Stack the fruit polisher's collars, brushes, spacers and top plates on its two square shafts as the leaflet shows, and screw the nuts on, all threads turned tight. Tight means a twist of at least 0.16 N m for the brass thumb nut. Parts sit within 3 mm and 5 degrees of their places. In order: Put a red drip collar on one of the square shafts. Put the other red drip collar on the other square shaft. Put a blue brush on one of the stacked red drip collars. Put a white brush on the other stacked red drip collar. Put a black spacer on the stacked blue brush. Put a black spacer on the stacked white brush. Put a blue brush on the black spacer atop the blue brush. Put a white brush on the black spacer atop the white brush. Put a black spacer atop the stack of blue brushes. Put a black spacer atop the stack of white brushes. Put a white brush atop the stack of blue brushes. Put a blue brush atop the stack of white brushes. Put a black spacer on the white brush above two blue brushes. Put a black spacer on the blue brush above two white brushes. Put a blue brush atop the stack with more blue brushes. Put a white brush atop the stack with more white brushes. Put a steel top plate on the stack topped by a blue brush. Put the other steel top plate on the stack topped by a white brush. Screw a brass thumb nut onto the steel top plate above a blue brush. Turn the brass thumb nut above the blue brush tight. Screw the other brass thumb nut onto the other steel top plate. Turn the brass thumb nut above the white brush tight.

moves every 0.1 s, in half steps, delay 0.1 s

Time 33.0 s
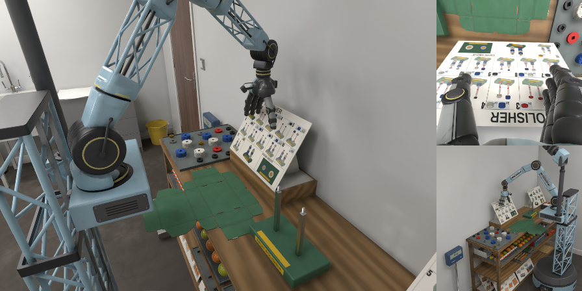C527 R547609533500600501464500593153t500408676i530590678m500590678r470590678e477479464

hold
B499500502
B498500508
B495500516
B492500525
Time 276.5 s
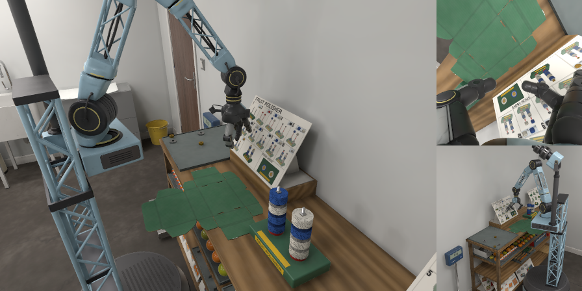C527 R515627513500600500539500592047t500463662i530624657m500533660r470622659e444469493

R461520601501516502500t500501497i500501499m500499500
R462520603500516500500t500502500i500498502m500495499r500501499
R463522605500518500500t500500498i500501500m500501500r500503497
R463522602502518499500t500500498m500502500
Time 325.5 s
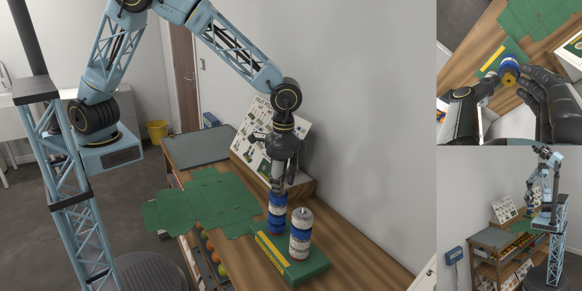C527 R548623432500600500522501598035t500470676i530527678m500528678r470528678e456485449

R499500498500406500500e485510455
R500500500500404500500
R500500500500404500500
R498500501501416502500
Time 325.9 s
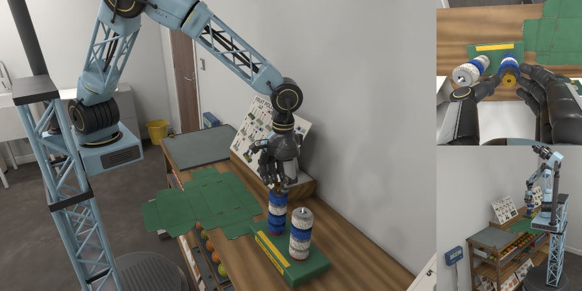C527 R548623432500600499461501592035t500470676i530527678m500528678r470528678e454487442

R500500500501452502500
R499500498502484499500
hold
hold
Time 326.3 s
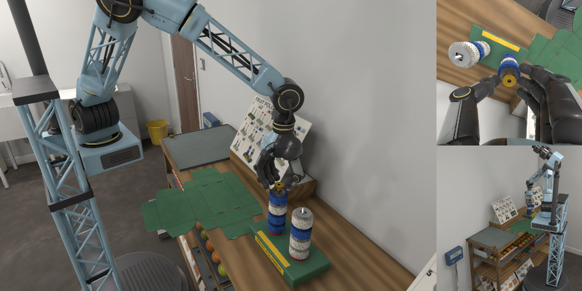C527 R548623432500600500428500569035t500470676i530527678m500528678r470528678e452489437

R502500499500504500500t500502500i500498500m500498500r500498500
R502500499500508500500t500506500i500494500m500495500r500494500
R502500499500512500500t500509500i500491500m500491500r500491500
R500500500500518500500t500505500i500495500m500494500r500495500
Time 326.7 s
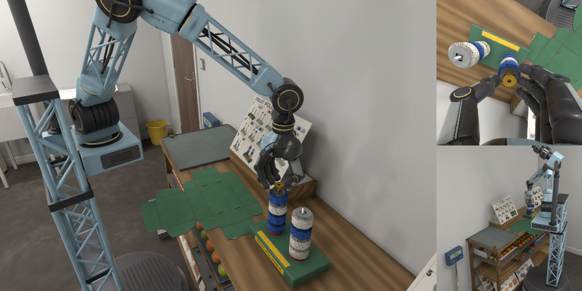C527 R548623432500600500430500571031t500472676i530525678m500526678r470526678e452489437

R502500499500532500500t500501500i500495500m500501500r500495500
R502500499498550501500t500505498i500498499m500497499r500498499
R500500500498572501500t500515495i500493498m500491497r500493498
R500500500500590500500t500523490i500490496m500484495r500490496
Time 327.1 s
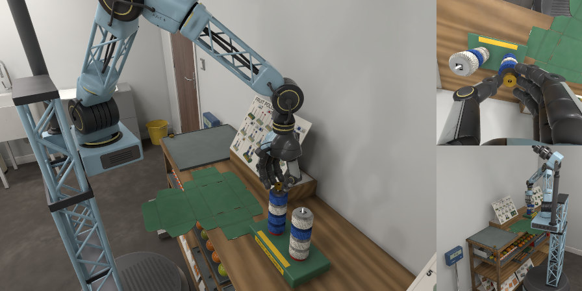C527 R548623431500600500455500589025t500476676i530518678m500525678r470518678e454487442

R497500499500598500500t500525489i500489496m500483494r500489496
R498498501500600500500i500492497m500481494r500492497
R498498504497600499500m500479493
R499498506497598499500t500521491m500478493
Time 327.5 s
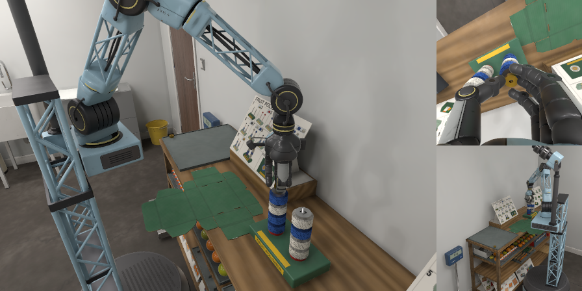C527 R548623431500600501516499599022t500481674i530508674m500526679r470508674e456486448

R499498506498598501500t500519492
R499498506500600500500m500479493
R499498506498600501500t500517493i500501501m500479494r500501501
R502498506498596501500m500480494
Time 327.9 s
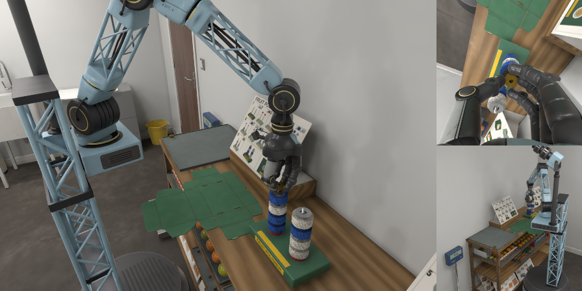C527 R547623431500600500578500563022t500481675i530506673m500526679r470507673e459484456

R502498506498594501500
R502498506498594501500t500516493
R503500505498596501500t500515494i500501500m500481494r500501500e512500533
R502500503499596498500t500514495i500502501r500502501
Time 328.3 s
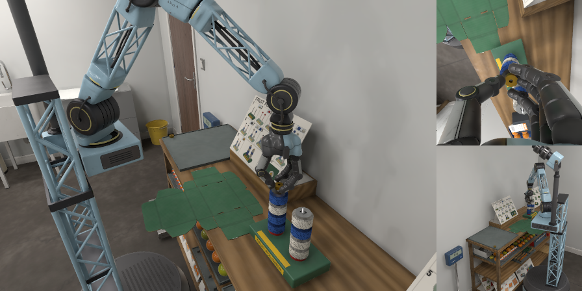C527 R547623432500600500600500497022t500480675i530507674m500526679r470507674e462484465

R502498503499594498500m500482495
R502498503500594500500t500513495
R504500502498596501500
R504500502498598501500t500512496i500501501m500482495r500501501
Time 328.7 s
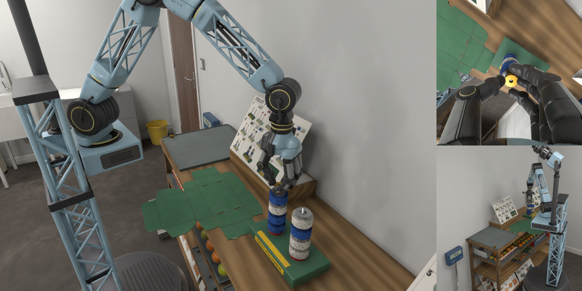C527 R547623432500600500574500433023t500480675i530509675m500526679r470509675e464484472

R503500501500600500500t500511496i500502501m500483495r500502501
R503500501500600500500t500510496
R503500501500598500500t500509496i500502500m500486496r500502500
R503500501500598500500t500509497
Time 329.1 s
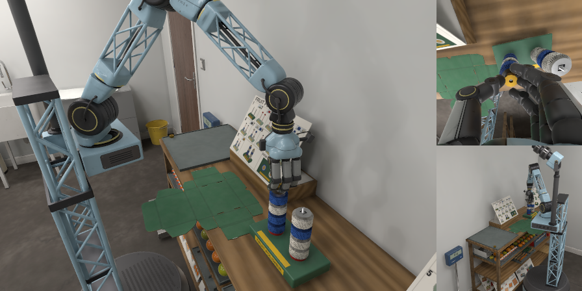C527 R548623433500600500510500400023t500480676i530510676m500526679r470510676e468486480

R502500499500600500500m500485495
R502500499498600501500t500510496m500484495
R502500499498598501500t500511496i500499500m500484495r500499500
R502500499500598500500t500512496m500483495
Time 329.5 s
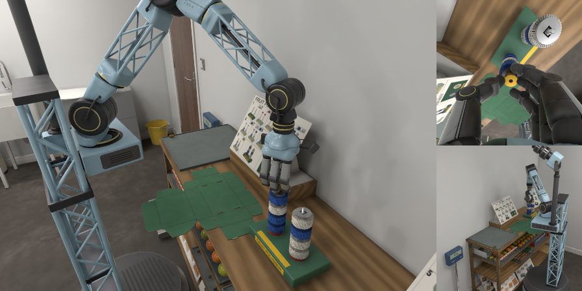C527 R548623432500600500433500425023t500480676i530511676m500526679r470512676e473490491

R500500500500598500500
R499498498500596500500
R499500498498590501500
R500500500498556501500
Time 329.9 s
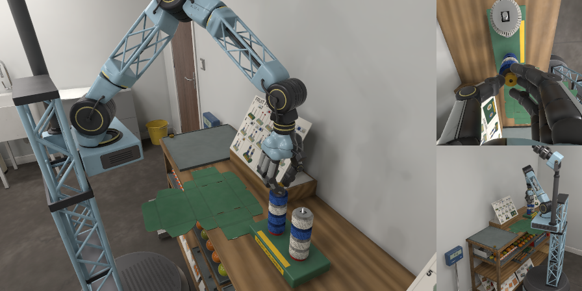C527 R549624432500600500402500479023t500480676i530510676m500525679r470511676e476493497

R500500500500520500500t500510496m500486496r500501500e499502503
Ri500501500
Rt500508497m500486496
Rt500506498m500489497
